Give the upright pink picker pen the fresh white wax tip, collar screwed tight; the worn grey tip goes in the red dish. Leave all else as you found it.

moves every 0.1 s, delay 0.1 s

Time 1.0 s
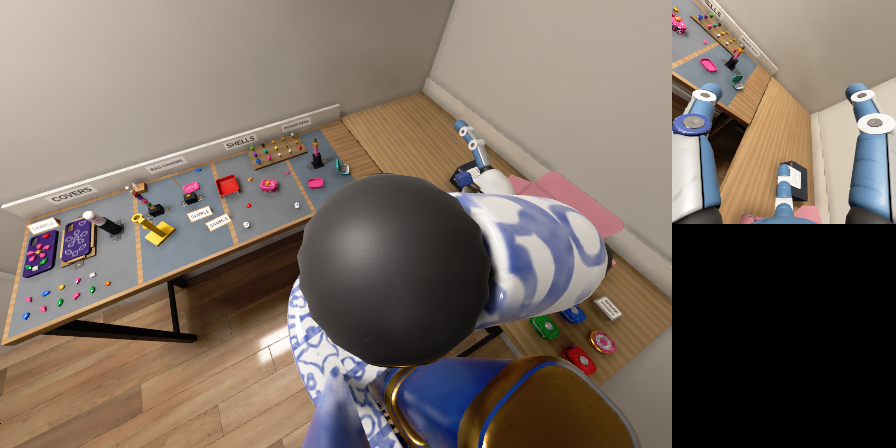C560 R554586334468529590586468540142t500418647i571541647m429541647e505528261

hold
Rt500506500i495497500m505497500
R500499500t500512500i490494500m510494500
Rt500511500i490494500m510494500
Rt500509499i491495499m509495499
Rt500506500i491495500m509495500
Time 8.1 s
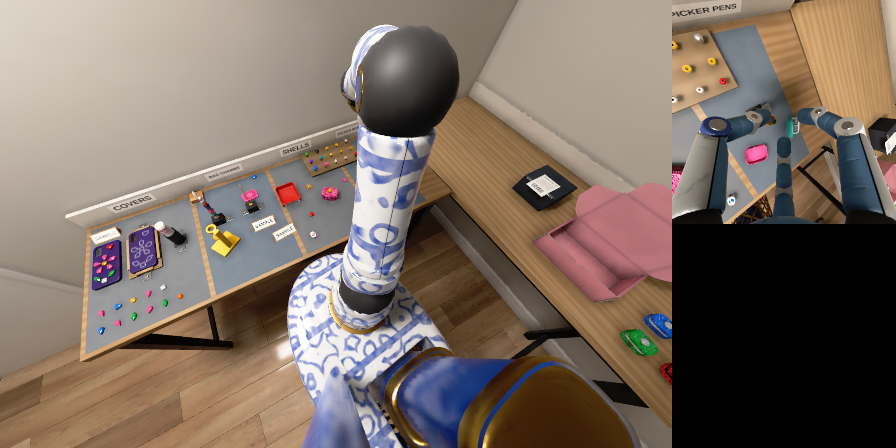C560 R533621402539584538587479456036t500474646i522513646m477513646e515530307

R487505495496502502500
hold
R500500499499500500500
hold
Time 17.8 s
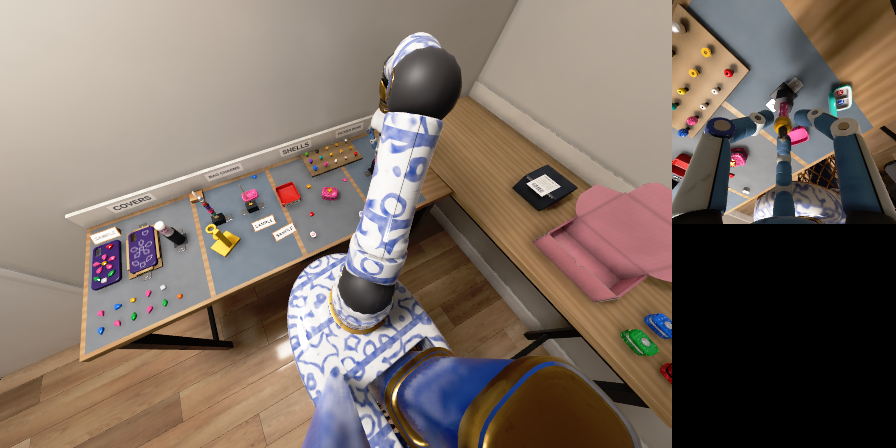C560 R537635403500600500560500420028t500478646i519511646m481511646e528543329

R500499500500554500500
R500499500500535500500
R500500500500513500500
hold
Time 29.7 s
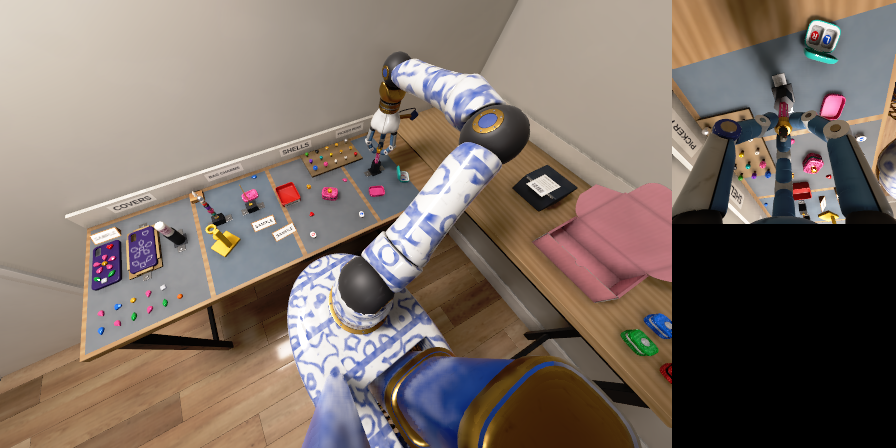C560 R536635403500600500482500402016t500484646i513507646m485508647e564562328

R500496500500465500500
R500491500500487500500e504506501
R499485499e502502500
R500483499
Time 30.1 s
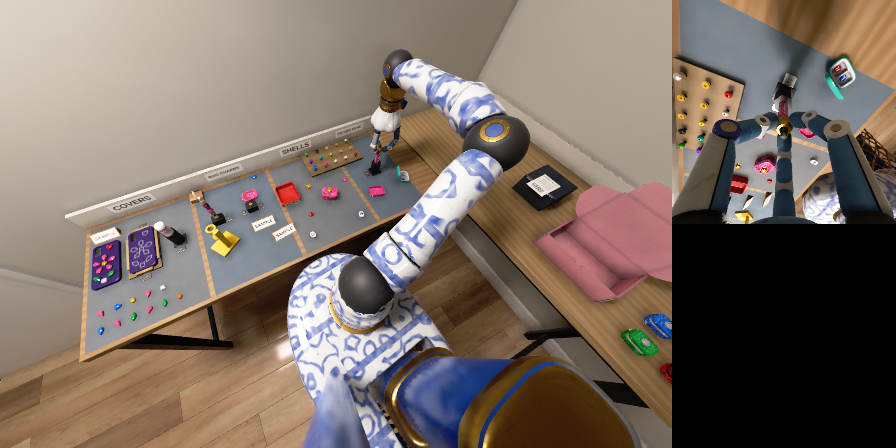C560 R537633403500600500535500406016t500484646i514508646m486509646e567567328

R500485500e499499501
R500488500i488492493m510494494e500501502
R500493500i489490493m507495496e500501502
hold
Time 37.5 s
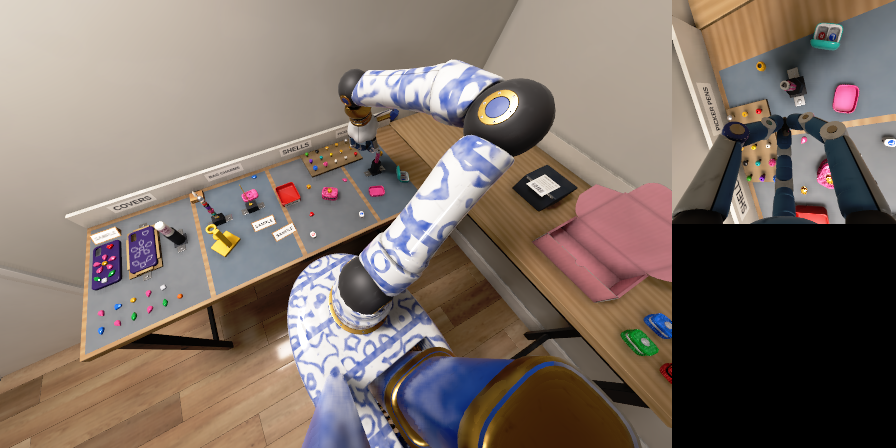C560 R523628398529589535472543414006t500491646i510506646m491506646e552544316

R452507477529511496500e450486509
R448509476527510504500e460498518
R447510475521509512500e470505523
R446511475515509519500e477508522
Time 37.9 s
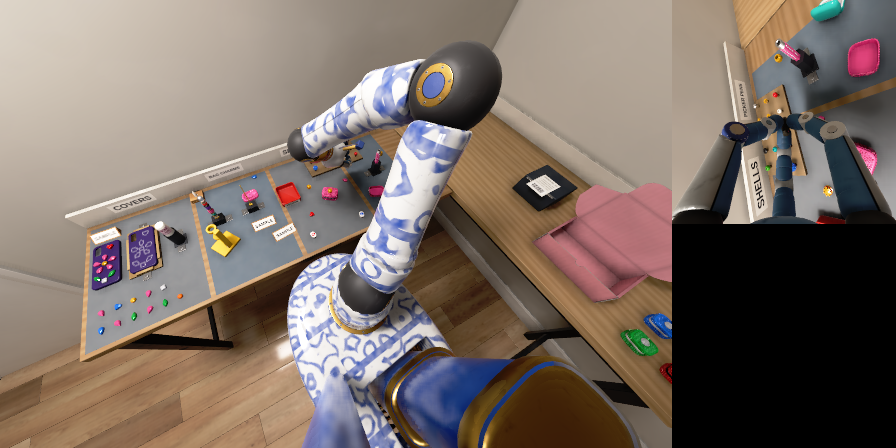C560 R503631389542565563465576445006t500491646i510506646m491506646e531537319

R447512477508508523500e484508518
R447513477501508526500e489509516
R449513478494509526500e495510516
R451514479488510526500e499513518
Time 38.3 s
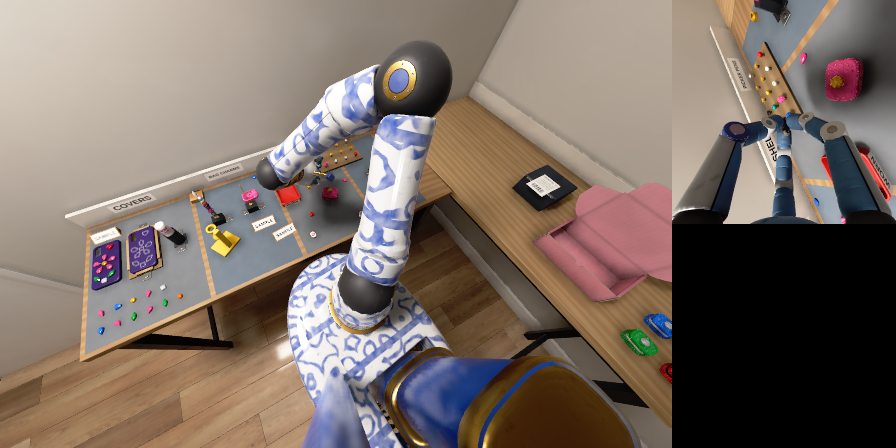C560 R480636379529567569436567462006t500491646i510506646m491506646e523541327

R456513482486510524500e502514518
R463511485487508520500e503514516
R474507490490506514500
R488503496
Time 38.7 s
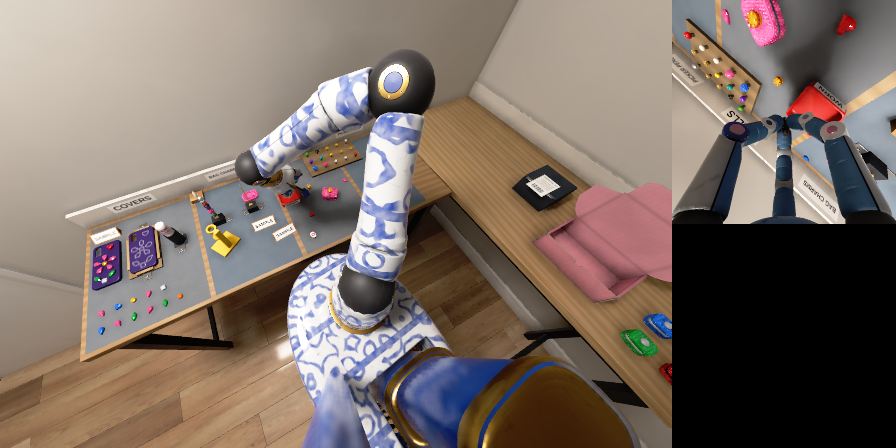C560 R461642371512584553414536464006t500491646i510506646m491506646e522546334

Rm506495497
hold
hold
R499506507495500502500
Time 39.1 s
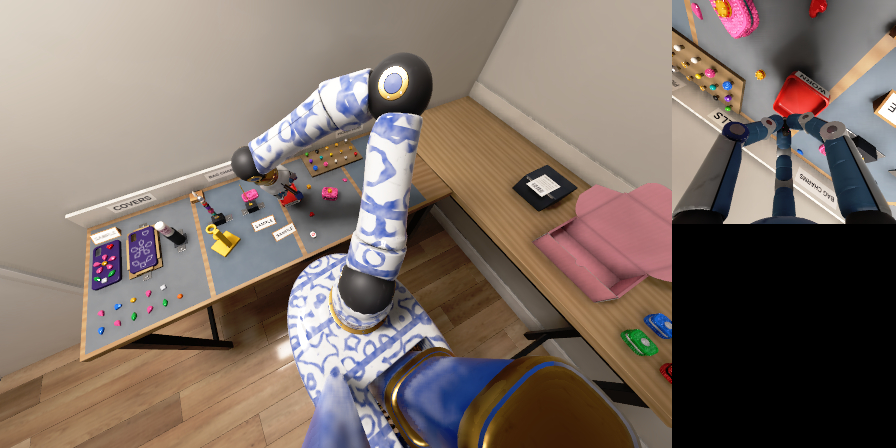C560 R457643369509587549411529464006t500491646i510506646m490505647e522547336

R498513513490500503500
R498519515488499503500
R497521512490499502500
R498519507494500501500
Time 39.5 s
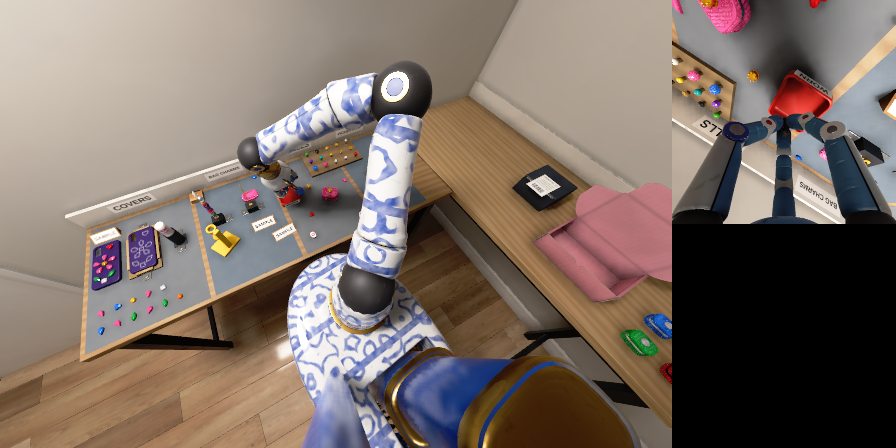C560 R457648373506592539411522461006t500490646i510506646m490505647e525553341

R499516503e499512510
R500512500
R500509499
R500505499
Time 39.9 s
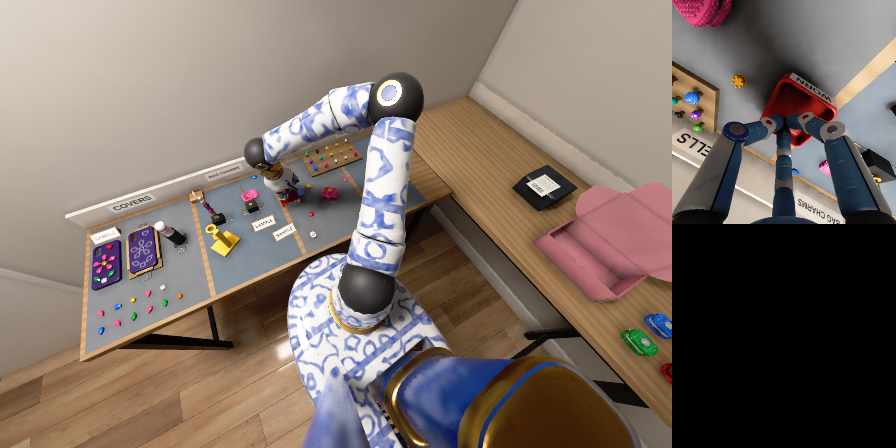C560 R456655375505594534410519460006t500490646i510506646m490505647e525559346

hold
hold
Rt500504498i495498497m504497497
R500499500500499500500t500501499i498499499m502499499
Rt500499500i501500500m499500500
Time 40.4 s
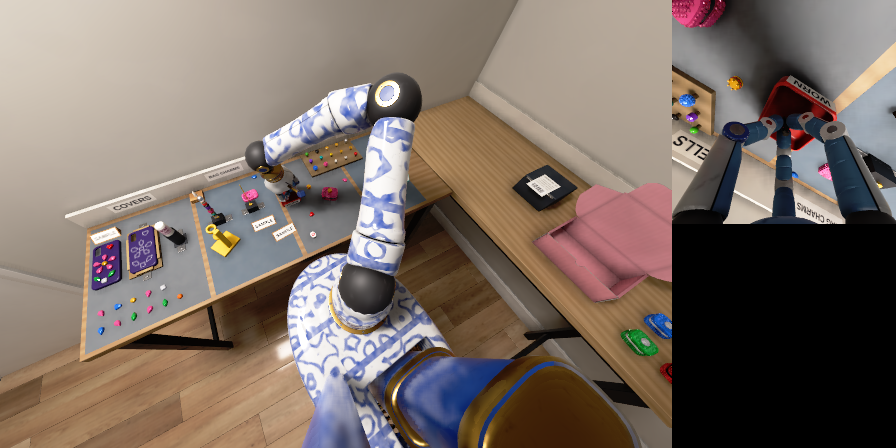C560 R456656375505594534410519460006t500490646i510506646m490505647e524559346

R501500500500499500500t500499500i501501500m499501500
Rt500498500i502501500m498501500
R500498501500499499500t500498500i502501500m498501500
R500490500t500494500i505503500m495503500
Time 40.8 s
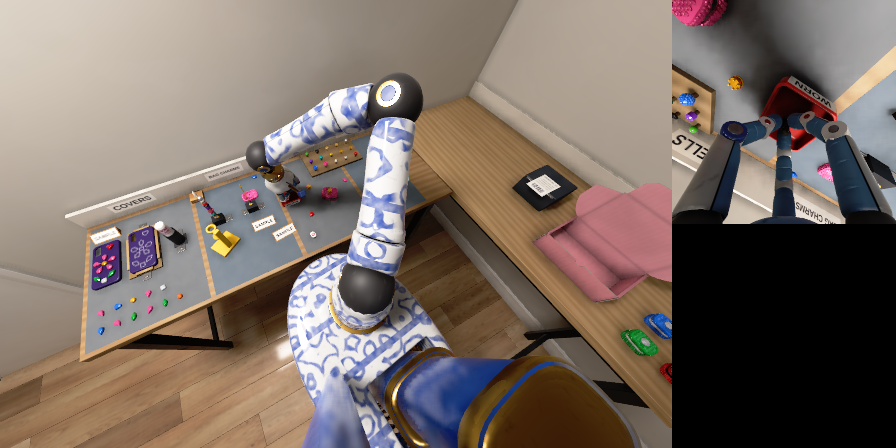C560 R456656375505594534411519459009t500489647i512507646m489506647e525559346

R499482500t500492500i505503500m494503500
R498473500501499502500e508489490
R493467501503498505500e512488487
R484463503508495512500m499501500e517486483
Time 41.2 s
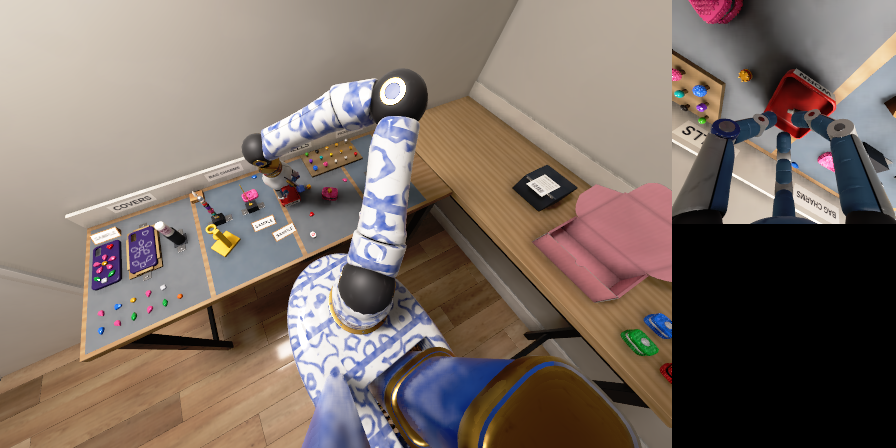C560 R456649375504594534412519457022t500481647i516510646m484509647e526556343

R475463504512492518500e520487482
R470464505515490521500e519489483
R467465505517490521500e516493487
R464467504517490521500e510498494
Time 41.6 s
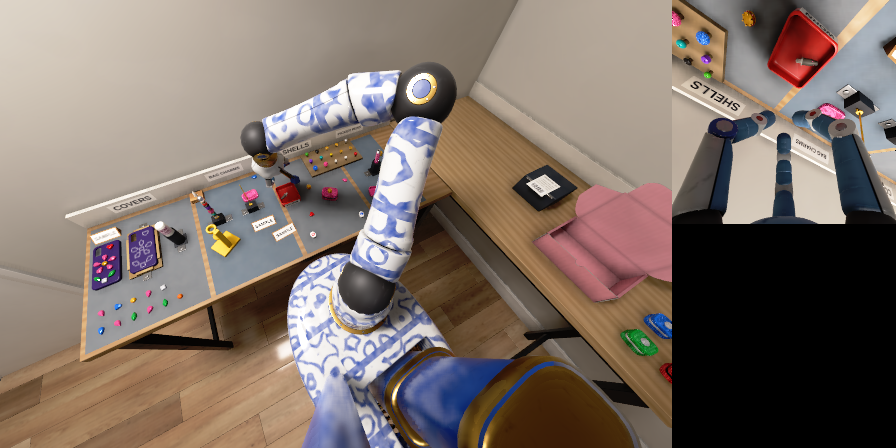C560 R445634377479585548413507450024t500480647i517510646m483510647e533550336

R459469503517489520500e504504503
R453474501514488517500e493510513
R448482499511488512500e481514520
R445493496506489504500e466511520
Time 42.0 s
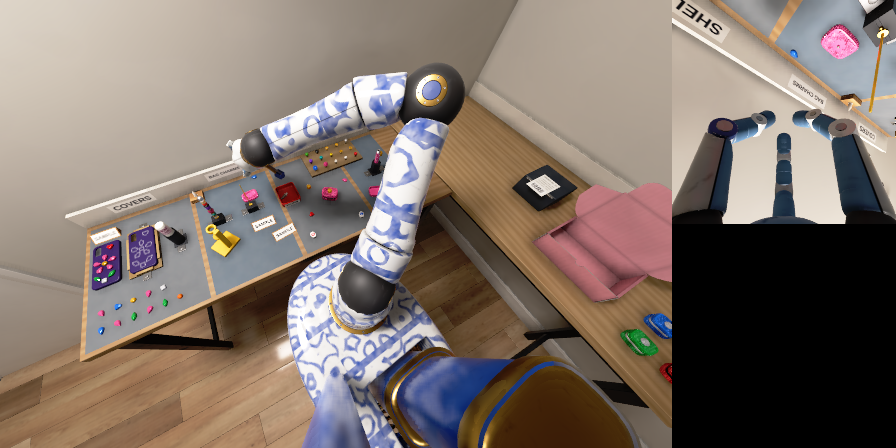C560 R427620378450563559422497438024t500480647i517510646m483510647e534551337

R444503493500490497500e454507515
R445513490494492488500e443505511
R449520489490493481500e436512510
R454524487487494476500e434522512
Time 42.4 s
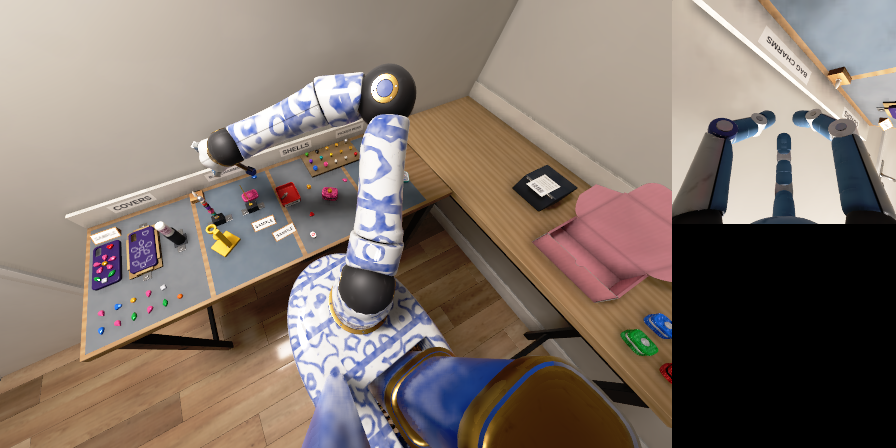C560 R404620376445565552431500427024t500480647i517510646m483510647e516555343

R461526487485494475500
R466527487484494474500
R468528487484495475500
R472529488487496479500
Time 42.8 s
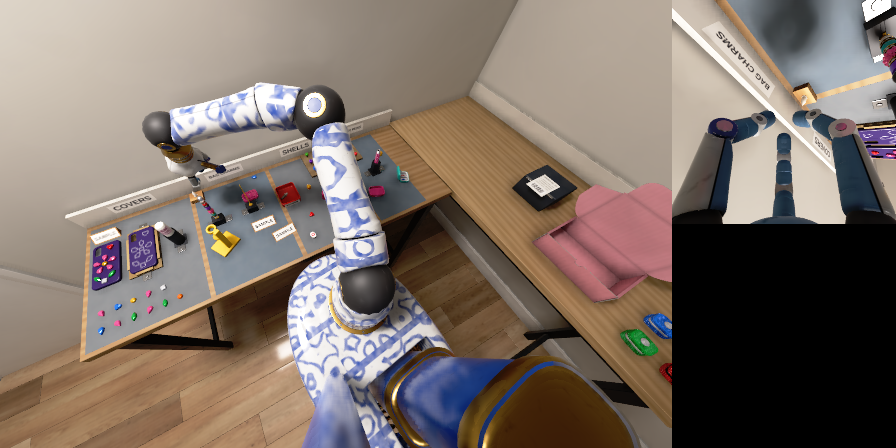C560 R387631370470590532439507421024t500480647i517510646m483510647e487567347

R478530491490497484500
R488526496494498491500
R497520500
R501511501
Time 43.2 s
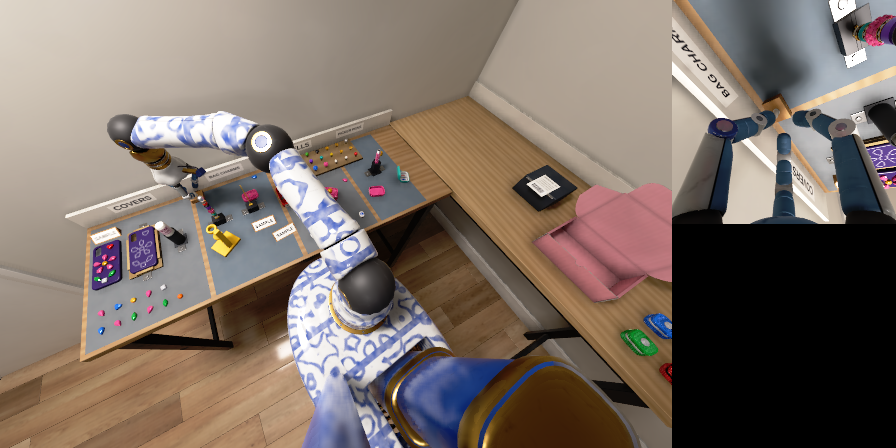C560 R379644366492599515446508416024t500480647i517510646m483510647e464581342

hold
hold
hold
hold
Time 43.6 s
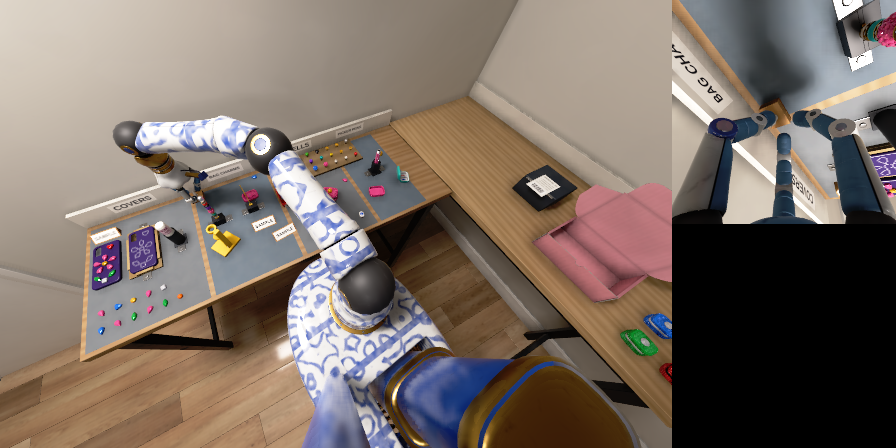C560 R379647366492598515446508417024t500480647i517510646m483510647e464583342

hold
hold
R501499501
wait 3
R495501505499500499500
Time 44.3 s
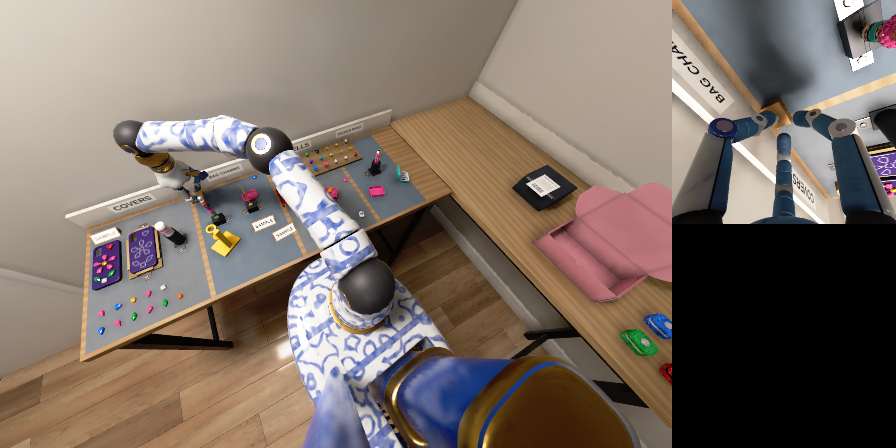C560 R379647366492598515445508417024t500480647i517510646m483510647e464582343

R491504510498500498500
R488509511497499498500
R490511511497499498500
R494513507498500498500
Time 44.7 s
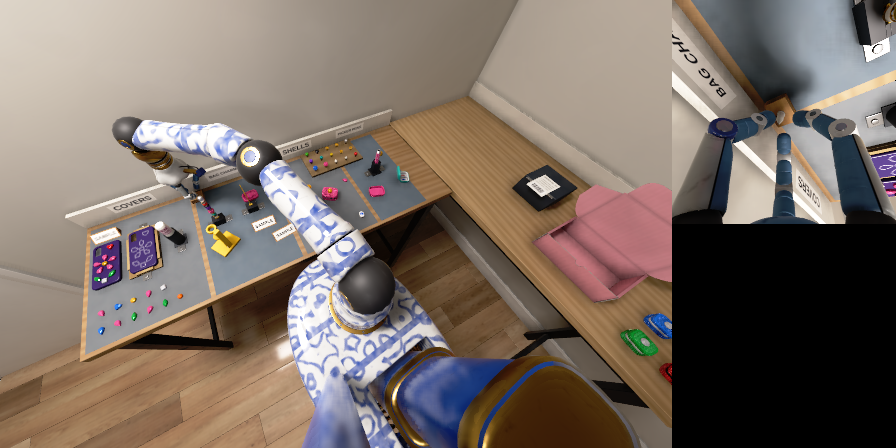C560 R375649370494599511446506416024t500480647i517510646m483510647e458588339

R497514503498500499500
R500512502498500499500
R500509501
R499505500
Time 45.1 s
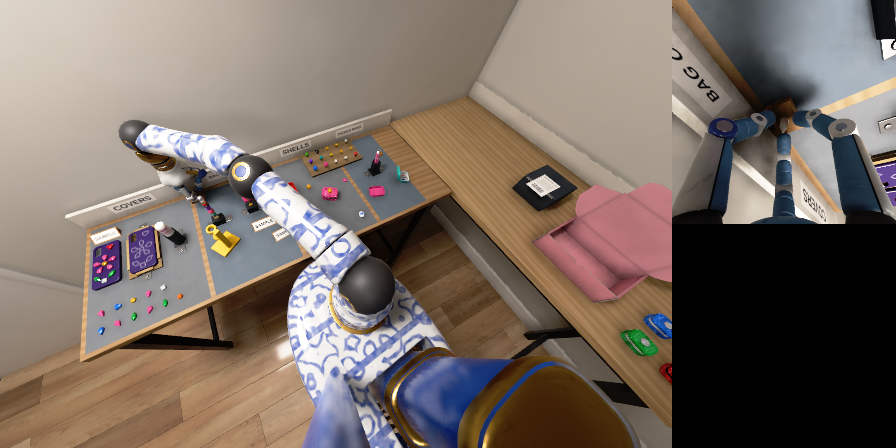C560 R374654371496600508446504416024t500480647i517510646m483510647e452595335

hold
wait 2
Rt500505500i496498500m505497500
hold
Rt500505500i496498500
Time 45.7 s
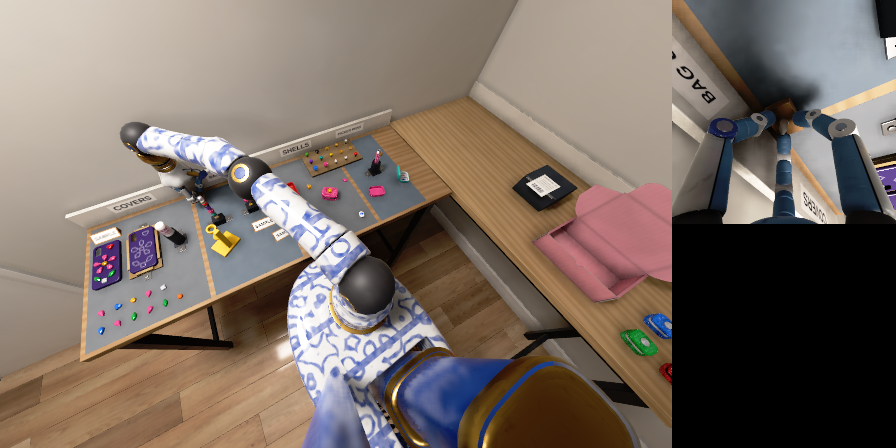C560 R374655372496600508446505416023t500481647i517510646m483510647e451595335

Rt500505500i496497500m505497500
Rt500505500i496497500m505497500
Rt500505500i496497500m505497500
Rt500502499i497498498m503498498
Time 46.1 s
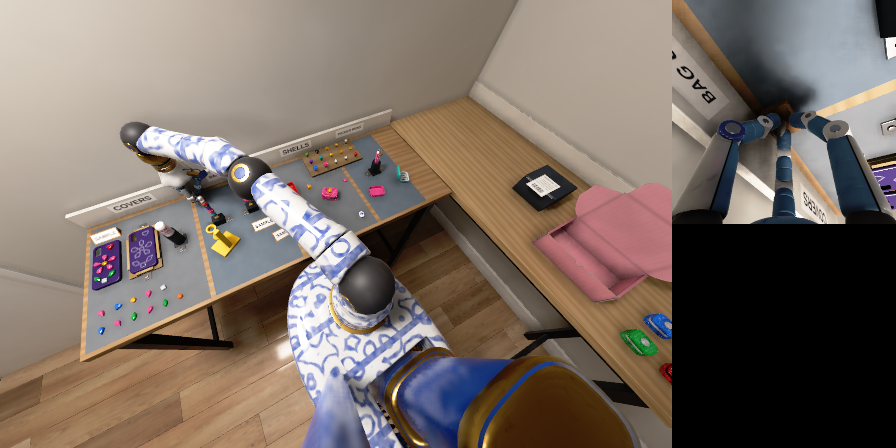C560 R374655372496600508446505416011t500487647i513508647m489507647e451595335

Rt500505497i493496495m507495495
R500498500
R500494500m507496496
R501486499501500500500t500504498i499499500m504496497
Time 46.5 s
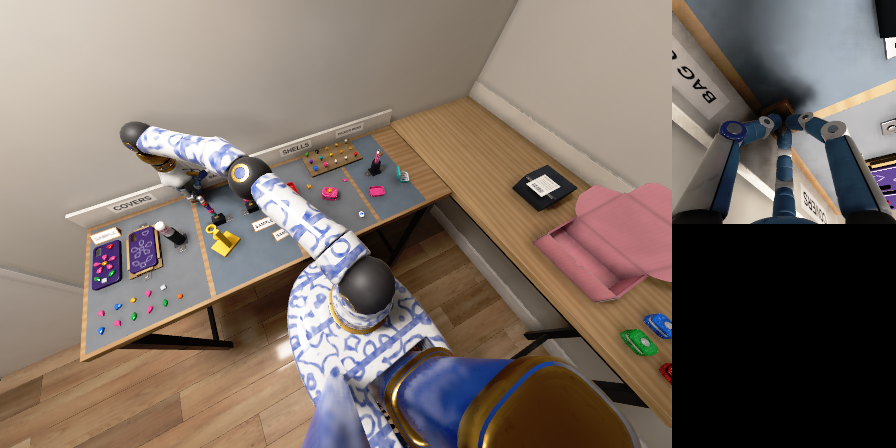C560 R374655372496600508446505416006t500488646i509505644m491507646e451595335

R502478497503500502500i499500501m504495498
R506471495507500504500e527472518
R514467495510500507500
R522465496513500510500
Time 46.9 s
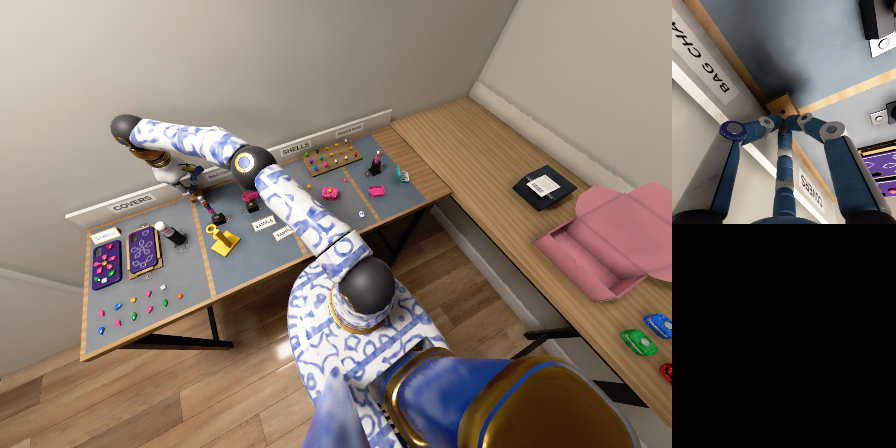C560 R375646371493599514446508416006t500488646i509505645m490507647e457588338

R537468502514500512500i498498498m505494496
R549471507514499514500t500505498i497498498m505493496e576451513
R554472510514499514500m506493496e579455503
R555472510514499515500e576457491
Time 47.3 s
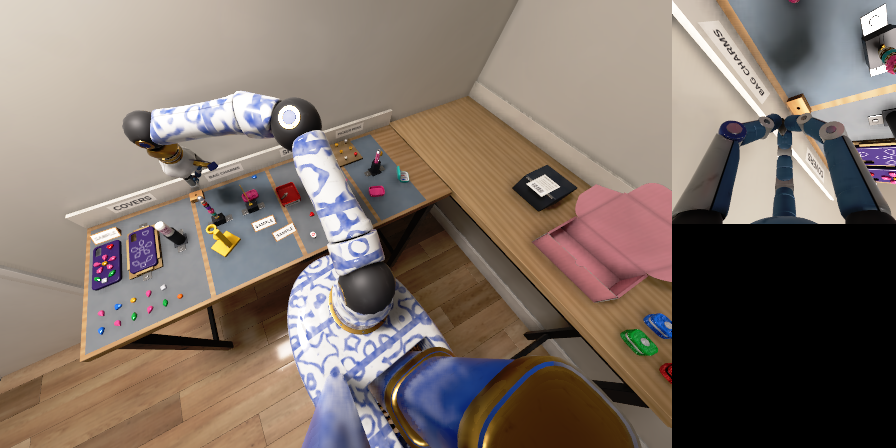C560 R389633372477591534444516419006t500488646i508505645m490506647e484567346

R554473510515499514500t500506497e571461481
R555474510515499514500e567466473
R554476510513500512500e561472469
R556478511512501509500e557479467
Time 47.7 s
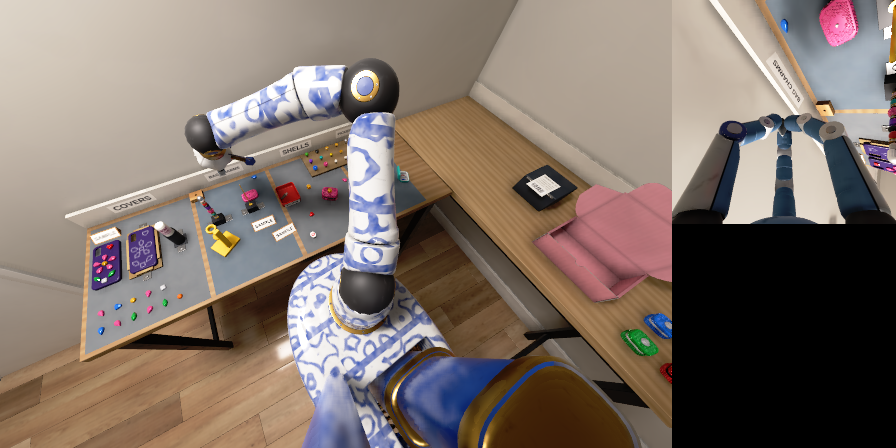C560 R411621377458574553441522422006t500488646i508505645m490506647e515549338

R557481512511502504500e552487468
R557484513510502501500m505492496e547493470
R558487514508503497500e541494469
R558490514506505494500e535496469
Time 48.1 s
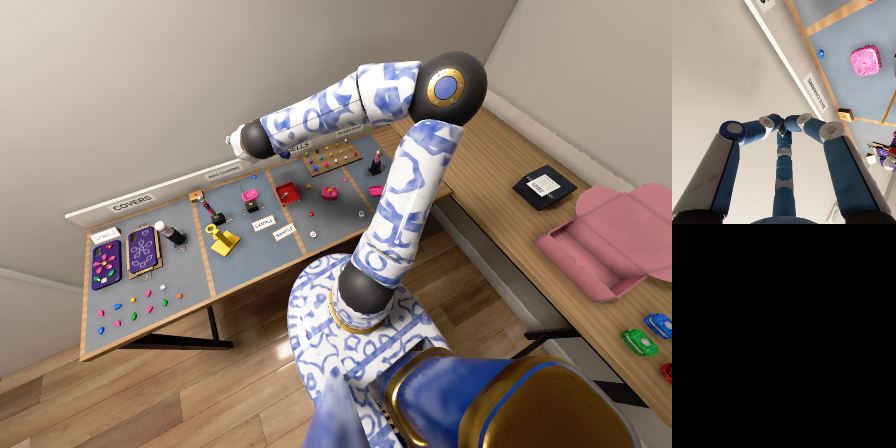C560 R435612381453560564438529427006t500488646i508505645m490506647e538543325

R558492513505506491500e530497469
R558493514505506490500
R559495514503506490500
R559497514501505490500
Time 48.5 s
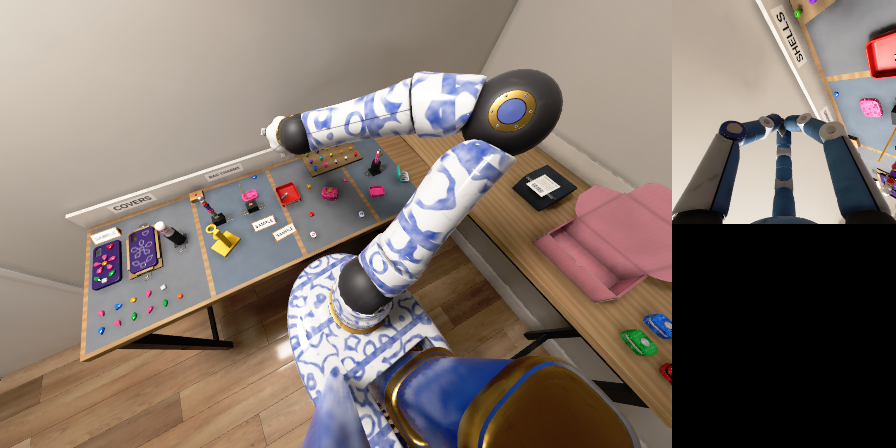C560 R460609387464559572437542434006t500488646i508505645m490506647e552542311

R559500514497504490500
R559503515492504490500e524512484
R558507515487503491500e525518495
R557510515482501492500e524522505
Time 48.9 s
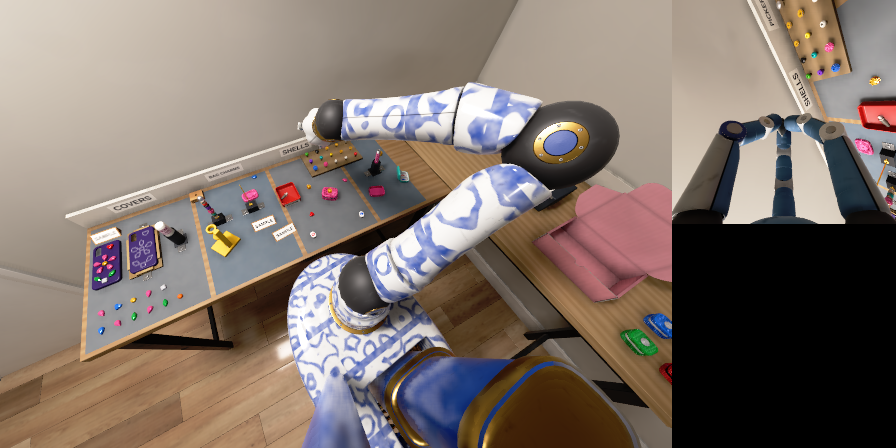C560 R486609393478567571440548436006t500488646i508505645m490506647e563545301

R557514515478501493500e521524515
R556517514475500493500
R556519514474500493500
R555519514474500493500
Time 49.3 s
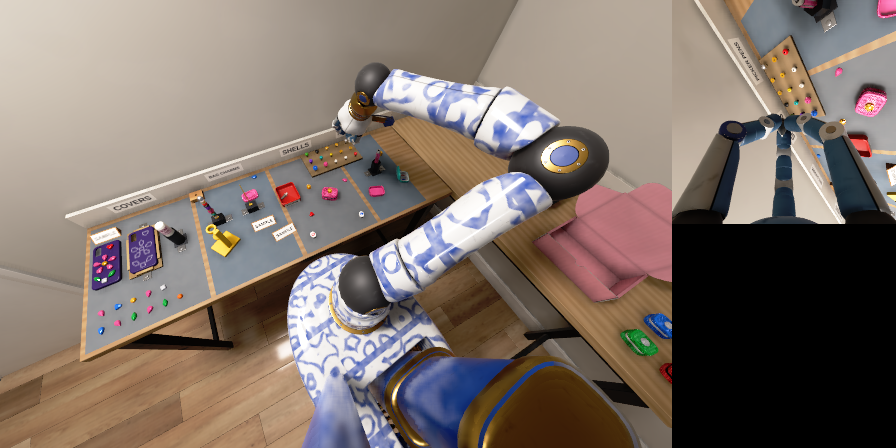C560 R510615398486587548444533424006t500488646i508505645m490506647e572556306

R553518514475500493500
R547518513477500493500e492519537
R531518509485500495500
R514517504493500497500
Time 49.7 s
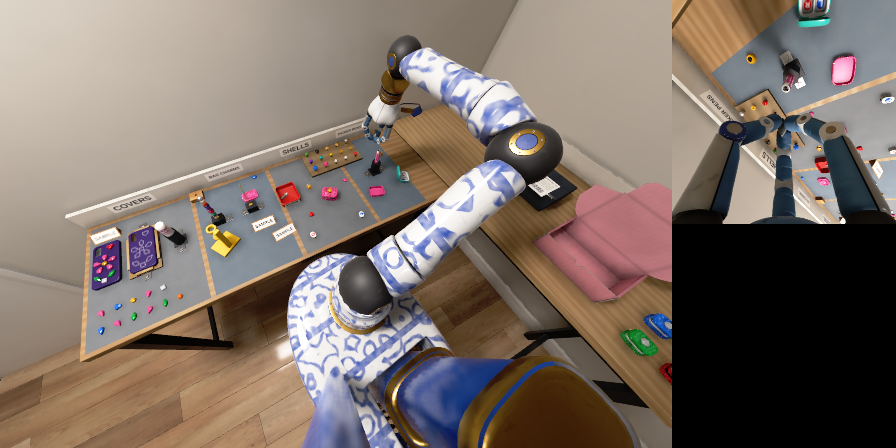C560 R533622402493599514446508416006t500488646i508505645m490506647e571564320

R504510501t500505498i500499500m505494497
Rt500504498m504495497
R500500500500500499500
hold
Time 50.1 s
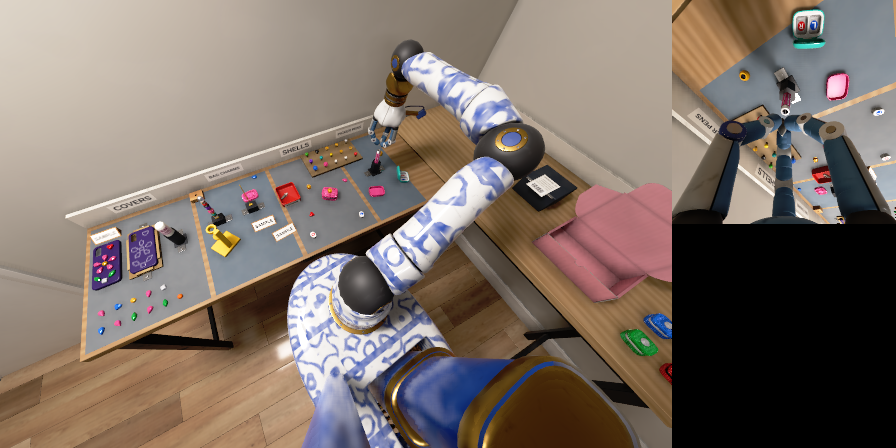C560 R537627403495600508446504416006t500488647i508504645m490506647e571567324

R500500500
R500502500498500498500
R500504500496500497500
R499507501494500496500
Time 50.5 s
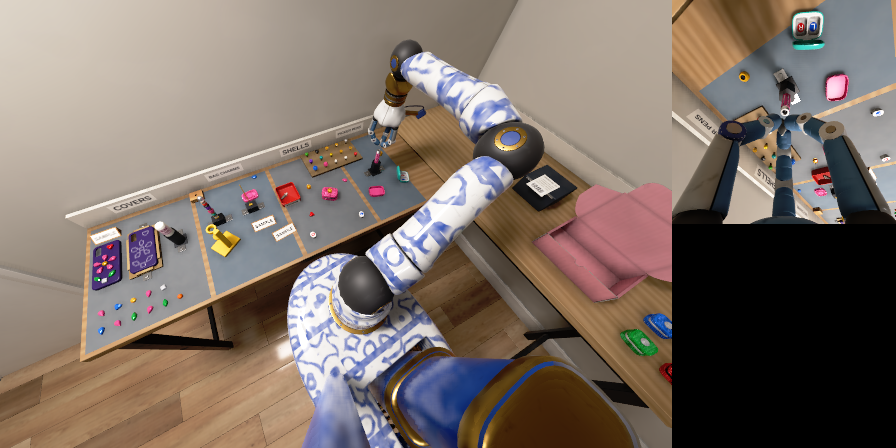C560 R537627403497600507446504416006t500488647i508504645m490506647e570566324

R499508500493500496500
R499508500495500497500
R500507500498500498500
R501506500
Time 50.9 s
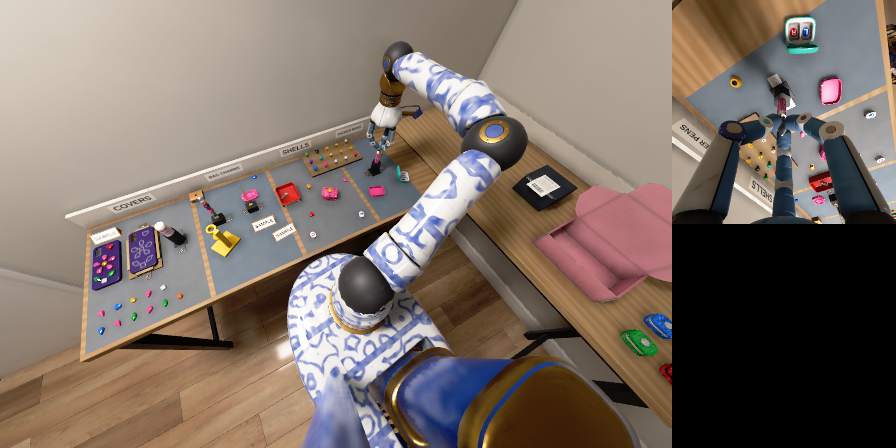C560 R537631403502600498447500415006t500488647i508504645m490506647e567567329

R500506500
R499505500
R500504500
hold
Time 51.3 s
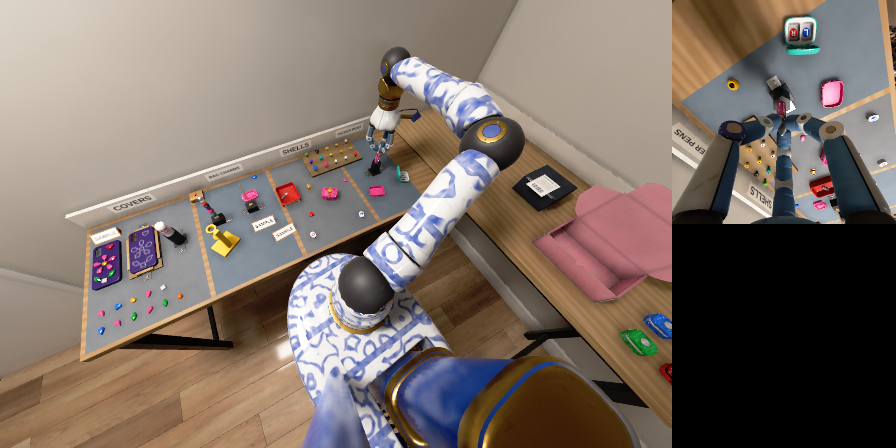C560 R537633403503600498446500416006t500488647i508504645m490506647e567568330

hold
Rm505495497
Rt500502499m502497499
R500500500t500499500i501500500m499500500
R500500500500499500500i501501500
Rt500498500i502501500m498501500
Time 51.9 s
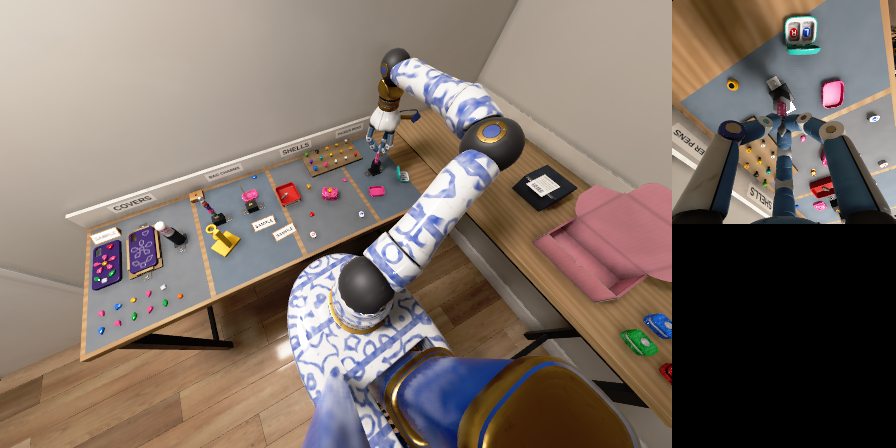C560 R537633403503600498447500415008t500487647i509504645m489506647e567568330

R500500500500499500500t500498500i502502500m498501500
R500499500500499500500t500497500i503502500m497502500
R500497500500499500500t500492500i509505501m492504500
R500494500500499500500t500492500i508505501m493504500
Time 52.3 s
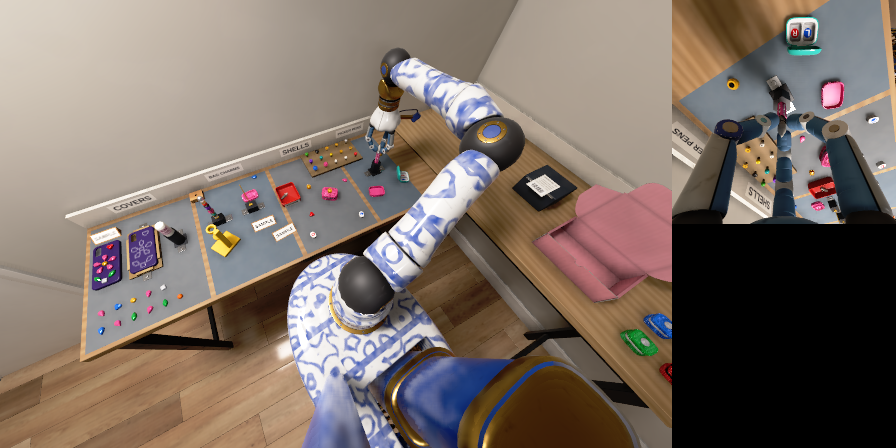C560 R537633403503600498448500415014t500484647i511506645m487508647e567568330

R500490500i507504501
R500486501
R501478505
R503471512i501501501
